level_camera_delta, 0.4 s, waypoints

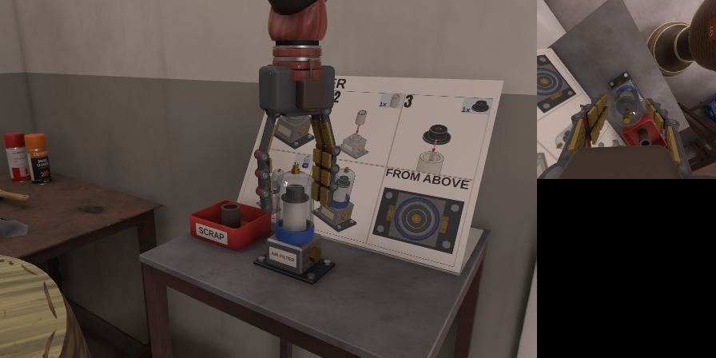R 38 194 563, 0 100 0, -91 0 -41, 76. Camera 305, 0 29 96, 100 0 0

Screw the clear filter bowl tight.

R497424495
